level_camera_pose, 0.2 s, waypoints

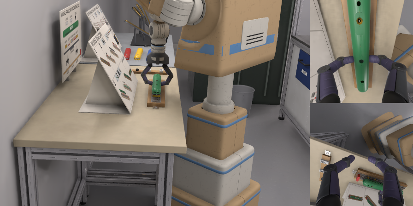R 176 439 1806, 0 100 0, 33 0 -94, 33, tips 0 -25 146, 0 25 146. L 27 511 1618, 0 100 1, 100 0 -2, 30, tips 0 24 129, 0 -23 130. Base. Camera 548, 1 34 94, 100 -4 0
R544610701500600500533500406033t500500500i500500500 L507628655500600501600500498030t500500500i500500500 B500500500

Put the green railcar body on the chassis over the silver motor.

R544610702500600500533500406033t500499500 L507627655500600501600500498015t500492496i500513495
